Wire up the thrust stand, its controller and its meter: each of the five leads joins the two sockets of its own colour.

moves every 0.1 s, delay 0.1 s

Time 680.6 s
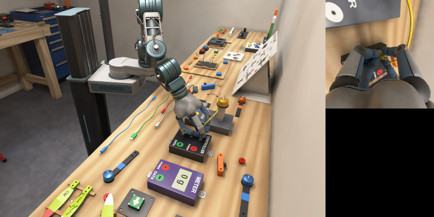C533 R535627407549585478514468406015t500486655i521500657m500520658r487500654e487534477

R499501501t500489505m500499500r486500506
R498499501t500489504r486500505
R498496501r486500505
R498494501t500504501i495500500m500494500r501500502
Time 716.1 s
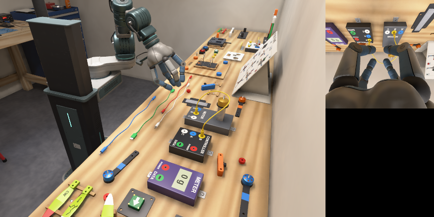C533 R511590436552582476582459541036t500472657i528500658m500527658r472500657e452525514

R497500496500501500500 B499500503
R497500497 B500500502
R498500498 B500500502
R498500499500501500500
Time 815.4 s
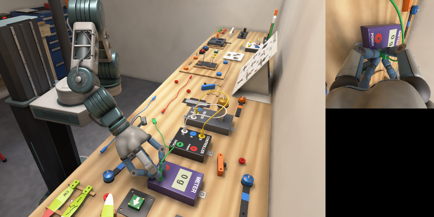C533 R494627359561572467518447417015t500487654i522500657m500521657r491500652e441529427

Rt500504497i479500489m500480489r508500495
Rt500497501i488500495m500489495r497500501
Rt500492503i496500498m500497498r490500504
hold
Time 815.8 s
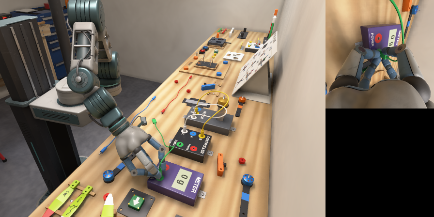C533 R494627359561572467518447417014t500487653i522500657m500521657r492500651e441529427

Rm500496498r493500503
Rt500509495i475500487m500476487r515500491
Rt500521487i459500472m500460473r533500476
Rt500525482i453500463m500454464r538500468
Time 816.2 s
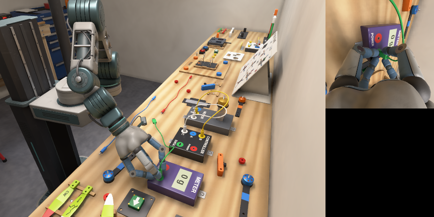C533 R494627359561572467518447417018t500484654i522500657m500521657r486500654e441529427

Rt500517488i457500468m500459469r526500478
Rt500512493i464500476m500466477r518500487
Rt500506497i471500483m500473484r510500493
Rt500501500i479500489m500481490r502500498
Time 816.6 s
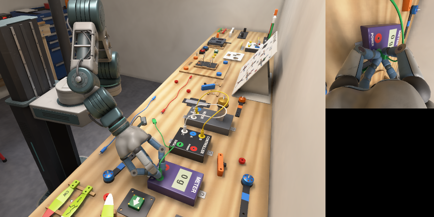C533 R494627359561572467518447417011t500489651i521500657m500519656r495500649e441529427

Rt500495502i488500494m500490495r494500502
Rt500490504i495500498m500497499r487500505
Rr489500505
Rt500501499i485500493m500486494r501500499
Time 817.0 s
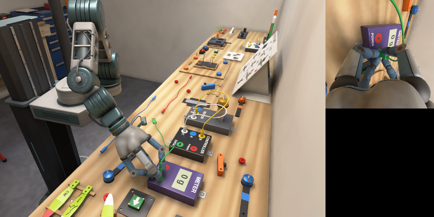C533 R494627359561572467518447417019t500483654i523500657m500521657r487500653e441529427

Rt500514492i467500480m500468481r524500485
Rt500525483i453500464m500455464r538500469
Ri454500464m500455464r532500474
Rt500514492i460500472m500462473r520500485
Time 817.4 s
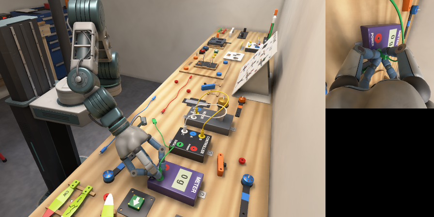C533 R494627359561572467518447417012t500489651i521500657m500519657r495500648e441529427

Rt500508495i467500479m500469480r511500492
Rt500502499i475500486m500477487r504500497
Rt500497502i483500492m500485493r496500502
Rt500491505i492500497m500494498r488500506
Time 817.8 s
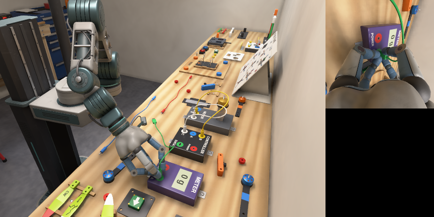C533 R494627359561572467518447417013t500487652i521500657m500520657r495500649e441529427

Rt500490504i495500498m500497498r486500506
Rt500493503i495500498m500496498r489500505
Rt500507496i475500487m500476487r513500493
Rt500520488i459500472m500461473r532500477
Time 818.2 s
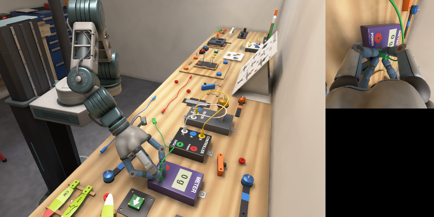C533 R494626359561572467518447417020t500482654i523500658m500522657r483500654e441529427

Rt500525483i453500463m500455464r539500469
Rt500519487r527500476
Rt500513492i460500472m500462473r518500486
Rt500507496i467500479m500469480r510500492
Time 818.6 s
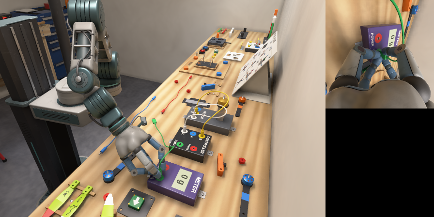C533 R494627359561572467518447417011t500489651i521500657m500519656r497500647e441529427

Rt500502499i475500486m500477487r503500498
Rt500496502i483500492m500485493r495500502
Rt500491505i492500497m500494498r488500506
Rt500490505i495500498m500497499r486500507
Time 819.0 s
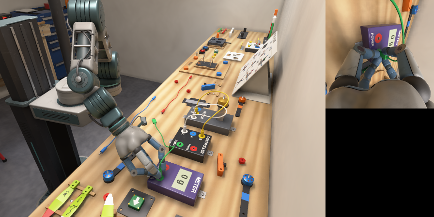C533 R494627359561572467518447417014t500487652i522500658m500520657r494500649e441529427

Rt500493503r489500505
Rt500508496i475500486m500476487r513500493
Rt500520487i459500471m500460472r533500476
Rt500525482i453500462m500454463r539500468
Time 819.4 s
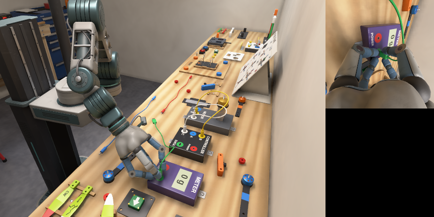C533 R494627359561572467518447417016t500485653i522500657m500520657r489500652e441529427

Rt500519487i454500464r527500477
Rt500512492i460500472m500462472r518500486
Rt500507496i467500479m500469480r510500492
Rt500501500i475500486m500477487r503500498
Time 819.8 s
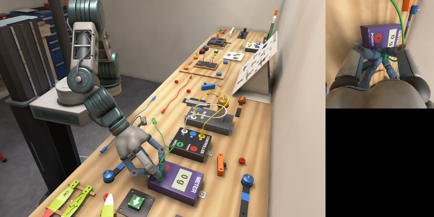C533 R494627359561572467518447417012t500489651i521500657m500519657r496500647e441529427

Rt500496503i483500492m500485493r495500503
Rt500491505i492500497m500494497r487500506
Rt500490504i495500498m500497498r486500506
Rt500499500i485500493m500486493r498500501
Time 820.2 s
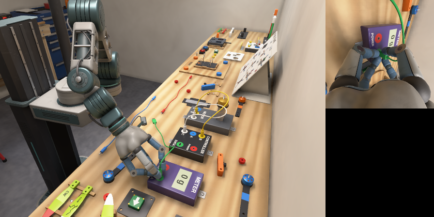C533 R494627359561572467518447417018t500484654i522500658m500521657r492500650e441529427

Rt500513492i467500479m500468480r521500486
Rt500525483i454500463m500455464r537500470
R500503500i454500463m500455464r532500473
R500505500t500516490i458500468m500459469r521500483
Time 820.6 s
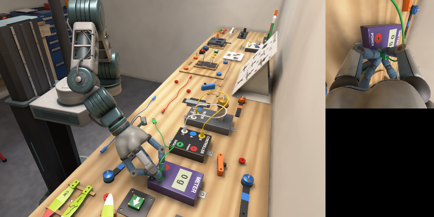C533 R494627359561572467518447417012t500489651i521500657m500520656r496500647e441529427

R500508500t500510495i464500476m500465477r513500491
R500511500t500504498i471500483m500473484r506500496
R500510500t500499501i479500489m500481490r499500501
R500507499t500494504i488500495m500489496r491500505
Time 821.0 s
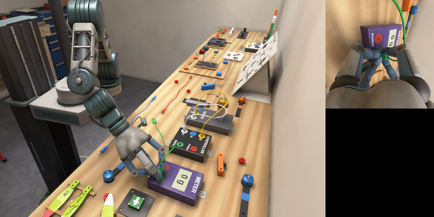C533 R494628359561572467518446417012t500488651i521500657m500520656r496500647e441530425

R501503499t500488506i495500498m500497499r485500507
R501501500i495500498r486500507
R501502500t500501499i476500487m500477488r506500496
Rt500514490i460500472m500460472r529500478
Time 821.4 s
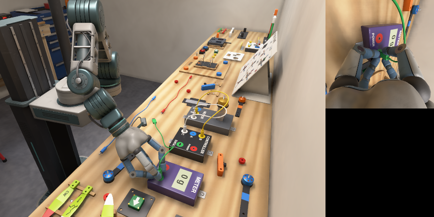C533 R494627359561572467518447417017t500486652i523500658m500522657r485500653e441530426

Rt500520486i453500463m500454464r536500470
Ri455500464m500455464r528500477
Rt500517489r525500480
Rt500518489
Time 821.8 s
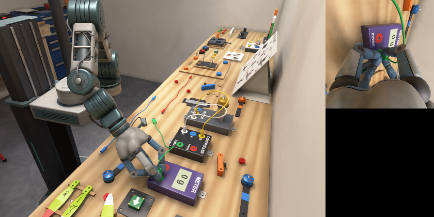C533 R494627359561572467518447417011t500489651i520500657m500520657r496500648e441530426

hold
Rt500519488r525500479
hold
hold
hold
Rt500520487
Rr526500479
hold
hold
hold
Rr526500477
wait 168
R500501501t500519488i458500467m500458467r524500480
R501500501501500501500t500514492i464500475m500465475r518500487
R501499500503499503500t500509496i471500483m500472483r511500493
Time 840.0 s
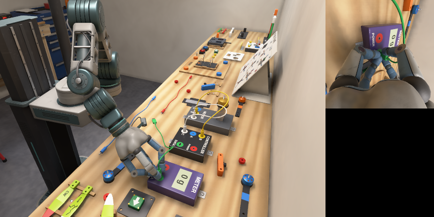C533 R494628359561573467518447417012t500489652i521500657m500520657r496500649e441530426

R501498499505499504500t500504499i479500489m500480489r504500498
R501497499507499505500t500499501i487500494m500488494r497500502
R501498499508498506500
R501499500506498505500t500499501i489500495m500490496r496500502
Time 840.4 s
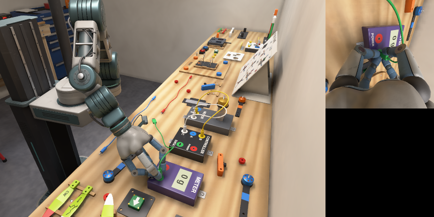C533 R494627359556579474522456413015t500487654i522500657m500521657r493500651e442529426

R500499500504499503500t500502500i485500494m500486494r501500500
Rt500503499i485500493
Rm500485493r502500499
Ri484500493r502500499
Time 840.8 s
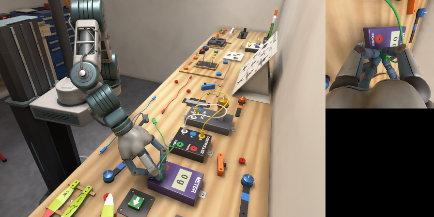C533 R494627359553582479525461411015t500487654i522500658m500521657r492500652e443529425

hold
hold
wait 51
R500501499500499499500
R499502499500499498500
